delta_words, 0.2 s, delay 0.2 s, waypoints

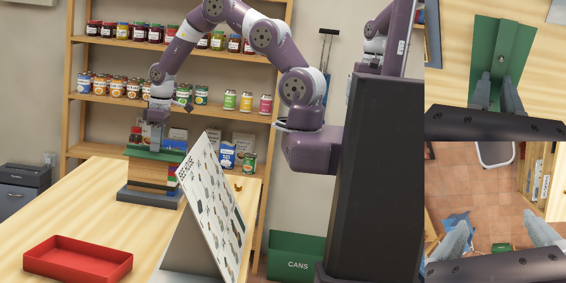R 505 254 1748, 0 100 0, -100 0 1, 94. L -126 442 1679, -1 100 0, -16 0 -99, 21. Base. Camera 611, 2 24 97, 99 -10 0

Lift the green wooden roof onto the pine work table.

R right 0 tipaway 0 L up 6 cw 1 close 9 B500500499
